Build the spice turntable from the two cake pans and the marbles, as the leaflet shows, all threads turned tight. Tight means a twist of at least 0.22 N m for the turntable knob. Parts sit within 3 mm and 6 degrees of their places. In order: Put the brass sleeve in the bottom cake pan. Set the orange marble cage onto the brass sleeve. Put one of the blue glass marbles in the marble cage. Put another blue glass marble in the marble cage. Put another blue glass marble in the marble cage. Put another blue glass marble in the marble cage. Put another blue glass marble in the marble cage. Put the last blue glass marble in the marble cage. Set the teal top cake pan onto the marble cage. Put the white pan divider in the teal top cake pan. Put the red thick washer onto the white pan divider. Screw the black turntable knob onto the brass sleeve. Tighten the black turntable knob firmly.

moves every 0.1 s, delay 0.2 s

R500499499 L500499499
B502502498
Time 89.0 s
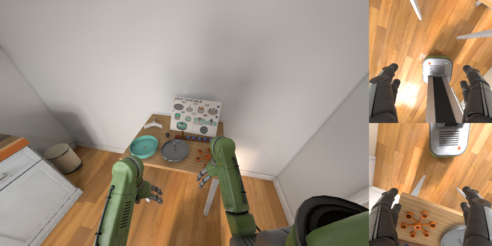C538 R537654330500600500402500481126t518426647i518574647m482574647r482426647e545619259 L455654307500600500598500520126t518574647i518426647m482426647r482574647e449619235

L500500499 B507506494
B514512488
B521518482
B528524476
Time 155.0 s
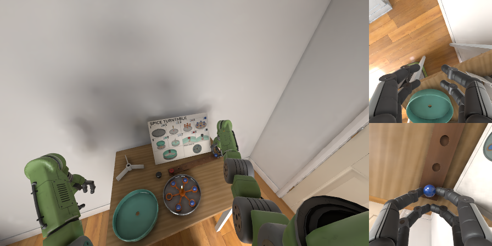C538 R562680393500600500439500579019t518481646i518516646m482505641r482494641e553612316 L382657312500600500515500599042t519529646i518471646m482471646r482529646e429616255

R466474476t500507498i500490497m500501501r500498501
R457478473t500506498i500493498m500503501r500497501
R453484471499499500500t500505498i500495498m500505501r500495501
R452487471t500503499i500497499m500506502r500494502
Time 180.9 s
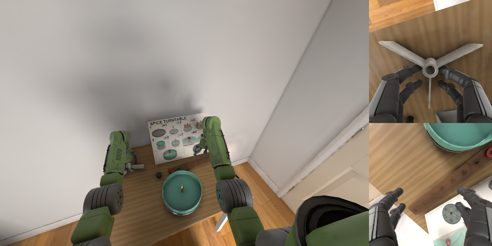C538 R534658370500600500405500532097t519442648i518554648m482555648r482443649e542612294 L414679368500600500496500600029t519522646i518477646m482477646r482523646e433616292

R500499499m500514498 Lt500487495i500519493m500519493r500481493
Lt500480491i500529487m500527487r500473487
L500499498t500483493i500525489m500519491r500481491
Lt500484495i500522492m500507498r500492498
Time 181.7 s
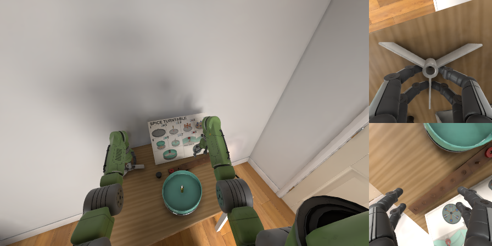C538 R534658370500600500405500532110t519437646i518563647m482563647r482437647e542612294 L414679367500600500496500600024t519519646i518479646m482491642r482508642e433617292

Rt500509500i500492500m500494500r500507500 L500493498t500497499i500504499m500492502r500508502
Rt500513500i500488500m500489500r500511500 L501485498m500494502r500507502
Ri500488500m500489500r500511500 L510478493501499500500i500504499m500496501
Rt500506500i500488500m500489500r500511500 L522474485500498500500i500505499m500499500
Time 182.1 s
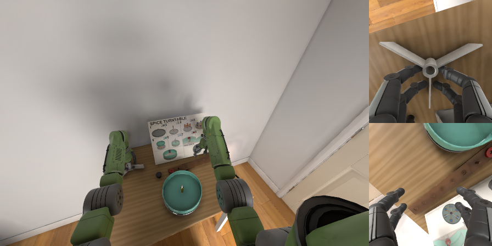C538 R534658370500600500405500532100t519443646i518558647m482560647r482441647e542612294 L414677367500600500496500600026t519520646i518478646m482486644r482514644e433616292

Rt500503501i500488495m500489498r500511497 L533474479500497500500i500506499
Rt500504501i500488491m500489494r500512493 L541474477500497500500t500495499i500507498m500502500r500498500
Rt500506499i500487485m500488488r500512487 L545476477499497500500t500494498i500509497m500503499r500497499
Rt500508495i500489489m500488486r500512487 L546478478499496500500i500510497m500504499r500496499
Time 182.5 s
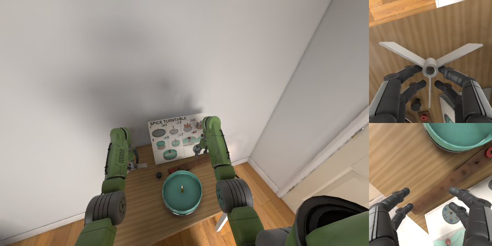C538 R534658369500600500405500532075t519451647i518542644m482545646r482456645e542612294 L424667361500600501493499600026t519520646i518478647m482484645r482517645e438618287

Rt500508492i500497494m500489490r500509491 L547480479499496500500t499494498
Rt500509489i500497498m500496495r500503496e500501502 L548482479499497500500i500508498m500500501r500499500e519491485
Rt500511488i500497499m500497498r500502498 L549482480499497500500t500496499i500506499m500498501r500502501
Rt500509495i500499499m500497499r500503499 L549484480499496499500i500505499m500496501r500504501
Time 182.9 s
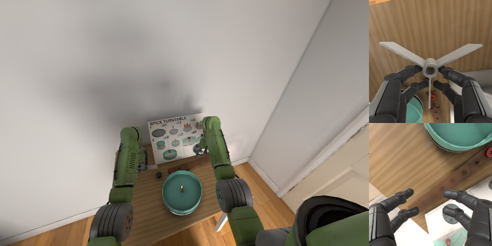C538 R534658370500600500405500532054t518461641i518531632m482530632r482470631e541612295 L443658352499600501488498599026t518520646i518479646m482487644r482513644e446619278

Rt500505502i500491496m500488496r500512496 L550486481499496499500t500497500i500504499m500496501r500504501
Rt500495503i500499500m500499500r500501500 L551487482499497500500t500498500r500504501
Rt500499497 L551489482499497500500i500503499m500497501
Rt500501495 L551491481499497499500r500502501
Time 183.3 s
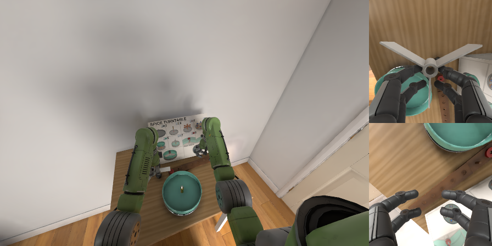C538 R534659370500600500405500532039t519471635i518525629m482523629r482477629e541614295 L464653345500600501482499598027t518520647i518478647m482484645r482516645e453617272

Rt500504496m500503501r500497501 L551493481500496499500t500498499
Rt500502499i500495498m500495498r500505498 L550496480500496500500r500501500
Ri500501500m500501500r500499500 L548499480500497500500i500502499m500499500r500501500
Rt500501500 L545502480499497499500i500503499
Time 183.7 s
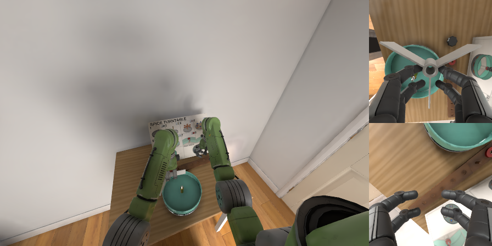C538 R534659370500600500405500532041t518471631i518527631m482527630r482473630e541614295 L485650337499600501477499597027t518521647i518478647m482482646r482519646e461616269

Ri500503501 L534504483t500496499i500505499m500502500r500498500
L523505488500499499500t500494499i500508498m500505499r500495499
L512503493500499499500
Lt500496499i500507498m500502499r500498499
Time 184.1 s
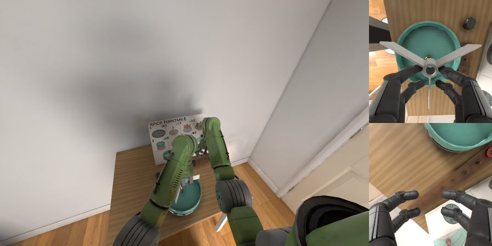C538 R534659370500600500405500532040t518472631i518528631m482528630r482472630e541614295 L502651330499600500474500597027t518520647i518478647m482482646r482518646e467616266

Lt500497499i500505499m500499500r500501500
Li500504499m500497501r500503501
Lt500498499
Li500503499m500497500
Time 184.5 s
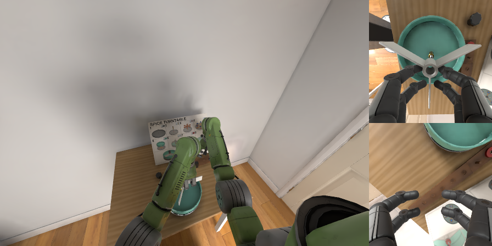C538 R534659370500600500405500532040t518472631i518528631m482528630r482472630e541614295 L504652329500600500473500596026t518520647i518478647m482485645r482516645e469618266

Lm500498500r500502500
hold
Lt500498499r500502500
Lr500501500
Lt500497499i500505499m500501500r500498500
Lt500495499i500508498m500504499r500495499
Lt500494498i500509497m500506498r500494498
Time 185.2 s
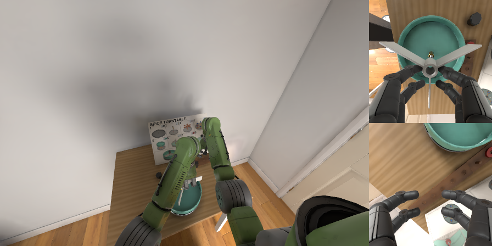C538 R534659370500600500405500532040t518472631i518528631m482528630r482472630e541614295 L504652329500600500473500596027t518521647i518478647m482481646r482519646e469618266

Li499508498m500504499r500496499
L498499498t500496499i499506499m500500501r500501500
Lt500497499i499504499m500497501r500503501
L499499499i499504499m500497501r500504501
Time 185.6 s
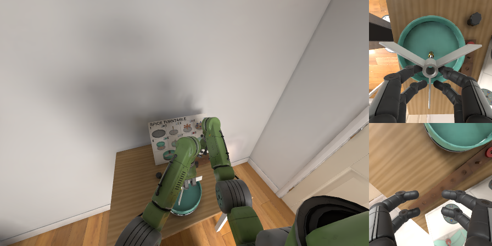C538 R534659370500600500405500532040t518472631i518528631m482528630r482472630e541614295 L504652329500600500473500596026t518520647i518478647m482486645r482514645e468617266

Lt500498499i499503499m500497500
L498501499i499503499m500497500
L493504498i499503499r500502500
L490509498t500496499i499505499m500501500r500499500e494504496
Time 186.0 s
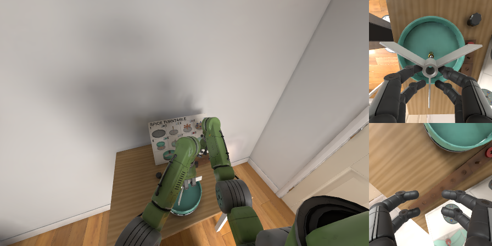C538 R534659370500600500405500532040t518472631i518528631m482528630r482472630e541614295 L504652329500600500473500596027t518520647i518478647m482483646r482518646e469617266

L492515498t500494499i499509498m500505499r500495499e495506496
L496517498t500492498i499511497m500508498r500493498e497506496
L499515498t500494498i499510497m500505499r500496499e498506497
L500511499t500495498i499507498m500501500r500501500e499504498
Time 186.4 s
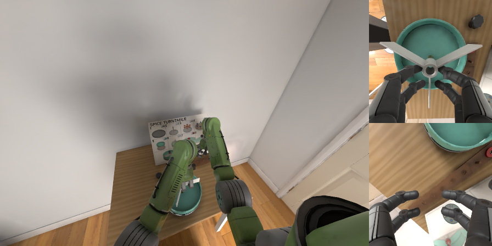C538 R534659370500600500405500532040t518472631i518528631m482528630r482472630e541614295 L501657328500600500473500596026t518520647i518478647m482484645r482516645e467619264

L500511499t500497499i499506498m500497501r500503501e499504499
L499513499i499504498m500495501r500504501
L499518499t500498499i499504499r500504501
L499520499i499502499m500499500r500501500
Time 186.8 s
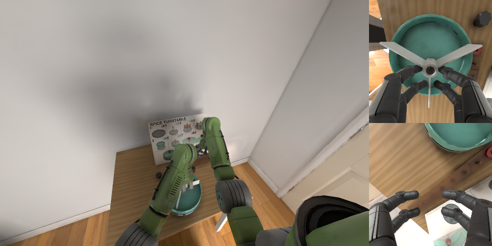C538 R534659370500600500405500532040t518472631i518528631m482528630r482472630e541614295 L501663328500600500473500596026t518520647i518478647m482486645r482515645e466621263

L499517499t500499500i500501500m500502500r500499500
L500511499t500501500i500499500
Lt500502500i500499500m500501500r500500499
Lt500502500i500498500m500498500r500502500
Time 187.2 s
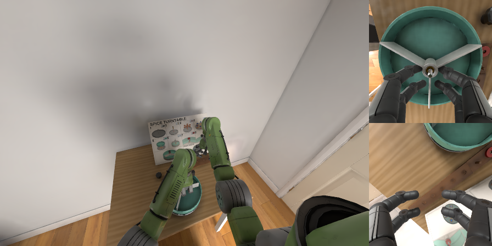C538 R534659370500600500405500532040t518472631i518528631m482528630r482472630e541614295 L501670328500600500473500596028t518521647i518477647m482485645r482516645e466626262

Lt500503500i500497500m500497500r500503500
Lt500507500i500493500m500489500r500509501
Lm500488501r500511501
L499498499t500501500i500501500m500494501r500505501
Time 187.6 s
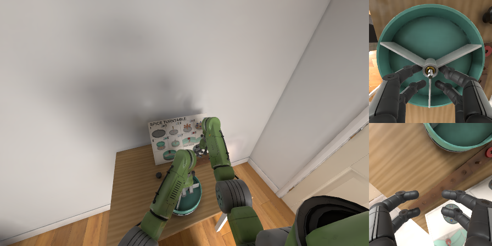C538 R534659370500600500405500532040t518472631i518528631m482528630r482472630e541614295 L501671329500600500473500596033t518524647i518475647m482483645r482518645e466626262

L499491499t500500499i500501500m500496501r500504501
L499482498t500499500
L499473498500499500500m500498500
L498470498500497500500
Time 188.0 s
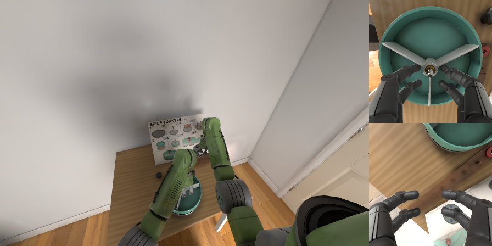C538 R534659370500600500405500532040t518472631i518528631m482528630r482472630e541614295 L501669328500600500473500596039t518528646i518473647m482474646r482526646e466626262

L492476494500491500500r500501500
R498499499 L485485489500485500500
R492501498500498499500 L480492485500482500500
R483503497500497499500 L479495484500481500500
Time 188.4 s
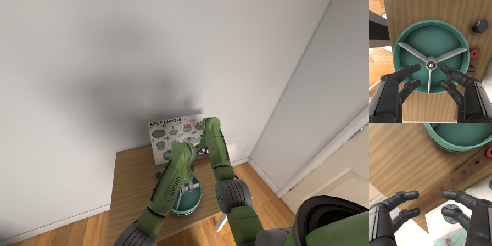C538 R534659370500600500405500532040t518472631i518528631m482528630r482472630e541614295 L499658327500600500465500594039t518527647i518472647m482472646r482527646e465620262

R471505496500495500500 L479498484499481500500
R462507497501494500500 L480499484499482501500
R456510497501493500500 L481500483500482501500
R454511497500492500500 L481501483500482500500
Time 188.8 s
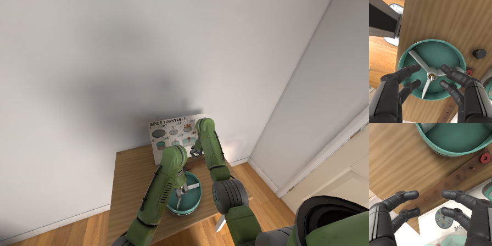C538 R523662369500600500403500526040t518472631i518528631m482528630r482472630e537615295 L490656320500600500438500579039t518527647i518472647m482472646r482528646e459621254

R452512496500492500500 L482502482499481500500
R452513496501492501500 L482502482499481500500e490494480
R453513495501492501500 L482503482500482501500
R454512494500492501500 L483503482500482500500
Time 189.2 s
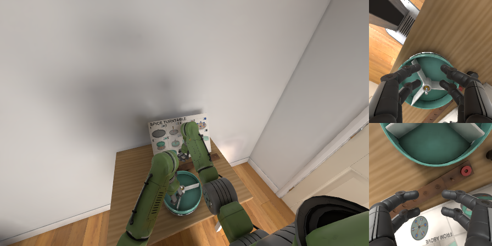C538 R506667369501600500401501516040t518472631i518528631m482528630r482472630e531617297 L483657314500600500421500561039t518527647i518472647m482472646r482528646e456623248

R457512493500493500500 L483504482500482500500
R461510494501494501500 L484502483500482500500
R470507495501495501500 L486502485499484501500
R481504495500496501500 L489502488499488501500
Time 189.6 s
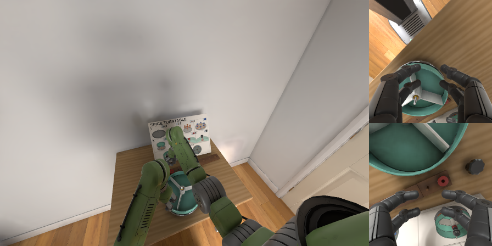C538 R485674366501600500400501504040t518472631i518528631m482528630r482472630e520618299 L475659306500600501406500535039t518527647i518472647m482472646r482528646e451625237

R491502497 L494501493
L499500497500498500500
hold
hold
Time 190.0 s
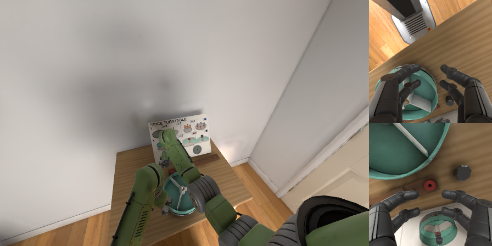C538 R480675365501600499400501500040t518472631i518528631m482528630r482472630e518618299 L471660303500600500403500524039t518527647i518472647m482472646r482528646e450625234

hold
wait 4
R501499500 L501500499
hold
R501499499 L501500499
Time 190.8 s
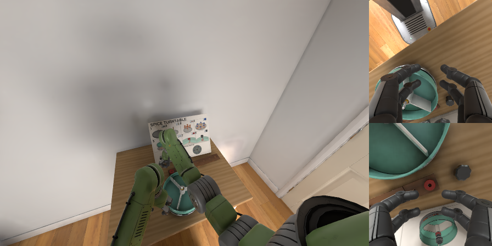C538 R480675366500600500400500501040t518472631i518528631m482528630r482472630e518618299 L472660303500600500403500524039t518527647i518472647m482472646r482528646e450625234

hold
hold
R501506499501500500500e500509500
R501515499e501512499
R501523499e501510500
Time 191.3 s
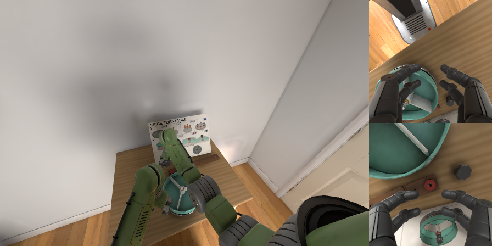C538 R480675366500600500400500501040t518472631i518528631m482528630r482472630e518618299 L472660303500600500403500525039t518527647i518472647m482472646r482528646e450625234

R501526500
R501524499
R501518499t500504500i500497500m500498500r500502500
R501512499t500506500i500495500m500495500r500505500
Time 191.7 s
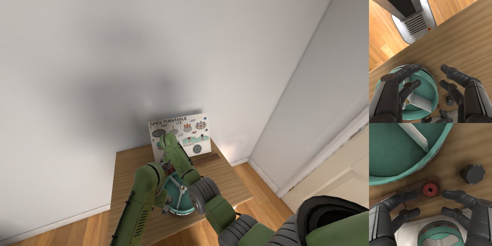C538 R480685366500600500400500501040t518472631i518528631m482528630r482472630e518621299 L472658303500600500403500525039t518527647i518472647m482472646r482528646e450624234

R501508499i500495500
Ri500495500m500495500r500505500
Ri500496500m500496500r500504500
Rt500501500
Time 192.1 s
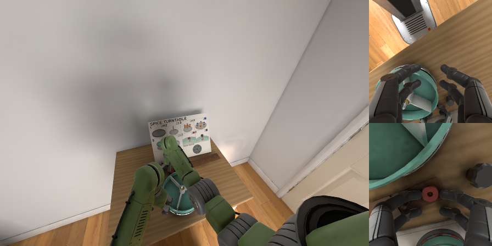C538 R480688366500600500400500501030t518478630i518524630m482524630r482476630e518622299 L472659303500600500403500525039t518527647i518472647m482472646r482528646e450624235

Rt500502501i500498501
Rt500503498i500491497m500491496r500508496
R501498498t500509496i500484493m500484492r500516492
R501493498t500511494i500482490m500482490r500518490
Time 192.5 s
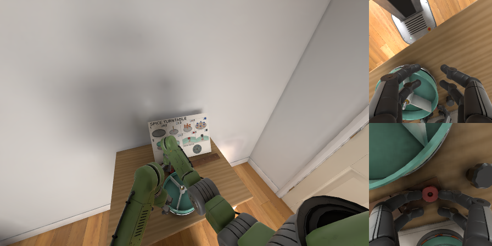C538 R480688366500600500400500501025t518479630i518520630m482519630r482481629e518622299 L472659303500600500403500525039t518527647i518472647m482472646r482528646e450624235

R501485499t500508497i500487494m500492497r500508497
R503478499i500489496m500500503r500500503
R507467499t500505498i500492497m500503504r500497504
R512458497t500504499i500493498m500505504r500495504
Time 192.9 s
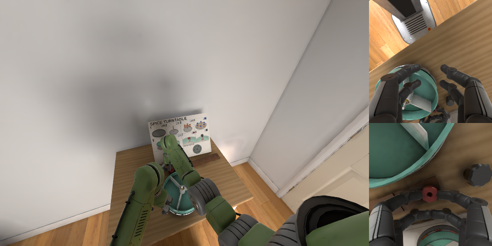C538 R481684366500600500400500501022t518480630i518518629m482507624r482493624e518622298 L472659303500600500403500525039t518527647i518472647m482472646r482528646e450624234

R517456487499499500500t500502499i500495499m500506503r500494503
R520459475t500502499i500496499m500505502r500495502
R520471461499499499500t500501499i500497499m500504501r500496501
R520483452500499499500m500503501r500497501 L501499499
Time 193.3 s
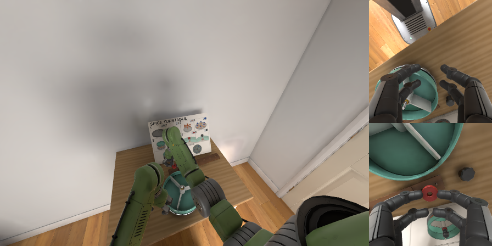C538 R486667362500600501400500500024t519479631i518519631m482512628r482488628e521618296 L472659303500600500403500525039t518527647i518472647m482472646r482528646e450624234

R519491449i500498499m500503501r500497501
R518494452499499499500t500501500
R514496463
R510497476498499499500
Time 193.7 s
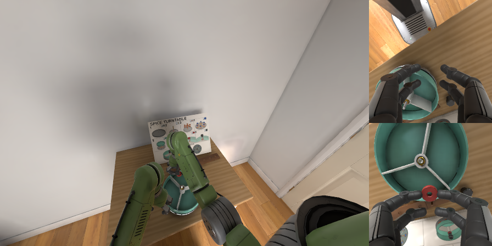C538 R494660344500600502400500499025t519479630i518519631m482516630r482484629e529620281 L472658303500600500403500525039t518527647i518472647m482472646r482528646e450624235

R505499488r500499501
R502500495m500501501
Ri500499500
hold
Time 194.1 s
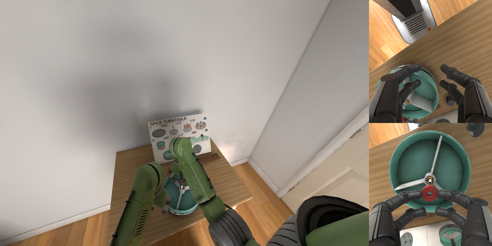C538 R497659335500600501400500498025t519478631i518519631m482516630r482483630e533620272 L472658304500600500403500525039t518527647i518472647m482472646r482528646e450624235

Rm500501500
hold
hold
hold
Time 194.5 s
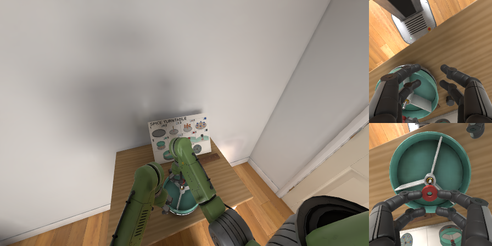C538 R497659335501600500400501498025t519479631i518520631m482517631r482483630e534620271 L472658304500600500403500525039t518527647i518472647m482472646r482528646e450624235

R500504495
R500509491500500501500e504505491
R500512491t500501500
R500512495
R500512497
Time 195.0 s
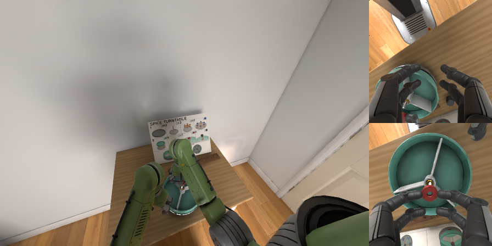C538 R497661333500600500400500498025t519479631i518520631m482518631r482483630e534621270 L472659304500600500403500525039t518527647i518472647m482472646r482528646e450624235

R500511499
R501511500t500501500i500499500
R501510499t500499500i500501500
R500505499t500498500i500502500m500502500r500498500
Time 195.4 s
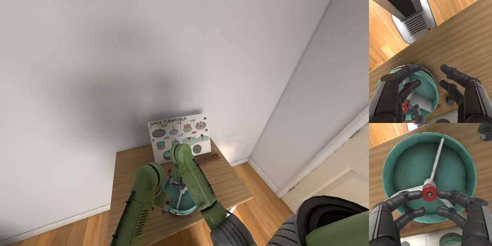C538 R497667332500600500400500498025t519478631i518520631m482518631r482483630e535624269 L472659304500600500403500525039t518527647i518472647m482472646r482528646e450624235

Rt500497500i500502500m500503500r500497500
Rt500497500i500503500m500504500r500496500
Rt500494500i500507500m500508500r500491500
Ri500507499m500509500r500491500
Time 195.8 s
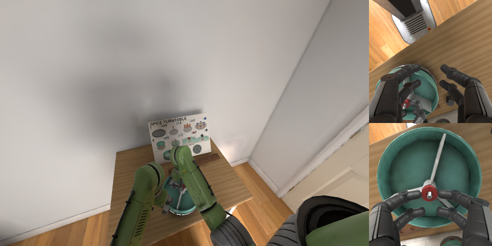C538 R497669332500600500400500498029t519476631i518521631m482519631r482481631e535626268 L472659304500600500403500525039t518527647i518472647m482472646r482528646e450624235

hold
R501494499t500499499
R501486499i500501500
R502478500
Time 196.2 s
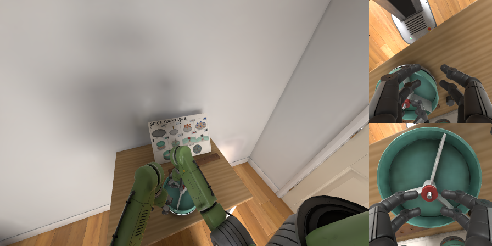C538 R497669332500600500400500498041t519471631i518528631m482528631r482472631e535626268 L472659304500600500403500525039t518527647i518472647m482472646r482528646e450624235

R505473501
R516479508 L498499504500497500500
R530490517 L495498512500493500500
R540498522 L491497522500489500500
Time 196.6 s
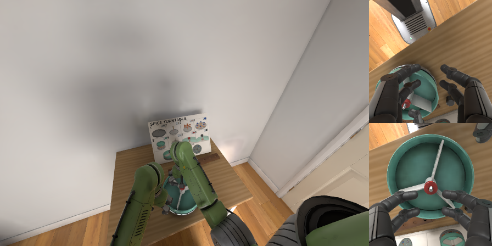C538 R498661333500600500400500497042t519471630i518529630m482529631r482471631e535621269 L472659304500600500403500525039t518527647i518472647m482472646r482528646e450624235

R543500524 L488497529500485500500
R543500526 L487498533500482500500
R543499526e504499508 L488499533500482500500e502494529
R541498524e508493514 L488501533501482500500e501494528
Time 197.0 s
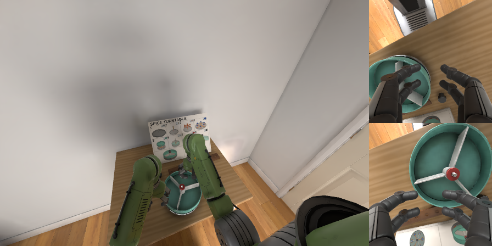C538 R513659341499600500400499497042t519471630i518529631m482529631r482471631e538619272 L468658312500600500400500509039t518527647i518472647m482472646r482528646e451623243

R538498522 L489503533501482500500e501496529
R530499517 L490506533501482500500e501498530
R520500512 L491508533501482500500e500500530
R511500506 L493511533501482501500e501502528
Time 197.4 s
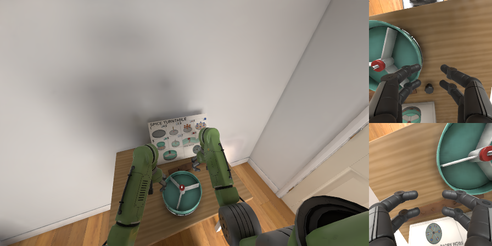C538 R530660351499600500400499497042t519471630i518529631m482529631r482471631e541617278 L463660326500600499401500483039t518527647i518472647m482472646r482528646e452622255

L495513533501482501500
L498514532502482500500
L500515531502482500500
L501514525501485500500
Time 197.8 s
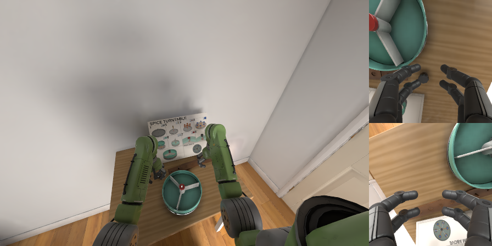C538 R536658355499600500400499497042t519471630i518529631m482529631r482471631e543616281 L460662341500600498409499458039t518527647i518472647m482472646r482528646e453620267

L501511519501489500500
L501507510502493500500
L501503503
hold
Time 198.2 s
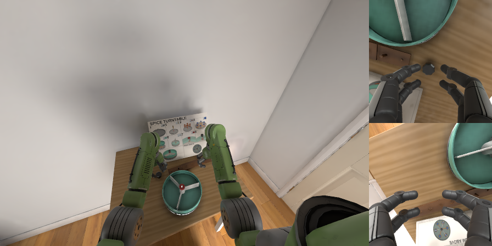C538 R536658355500600500400500498042t519471630i518529631m482529631r482471631e543616280 L460668352500600499421499439039t518527647i518472647m482472646r482528646e453622277

hold
hold
hold
hold
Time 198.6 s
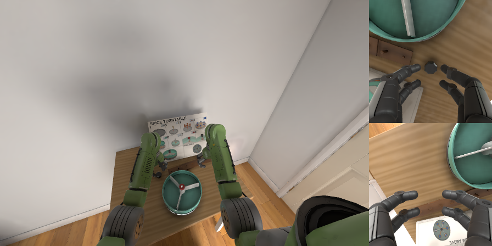C538 R536658355500600500400500497042t519471630i518529631m482529631r482471631e543616280 L461669353500600500422500437039t518527647i518472647m482472646r482528646e453623278

L500499499
hold
hold
hold
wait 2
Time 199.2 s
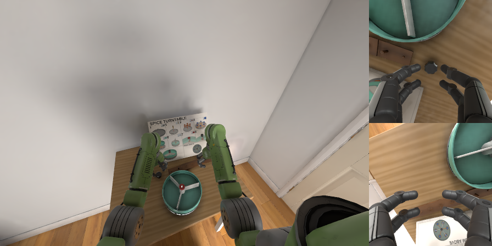C538 R536658355500600500400500498042t519471630i518529631m482529631r482471631e543616281 L461669353500600500422500437039t518527647i518472647m482472646r482528646e453623278

R499499499 L499499499
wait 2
L499508499
L498517499
L498523499
L499524499500499500500t500497500i500503500m500502500r500497500
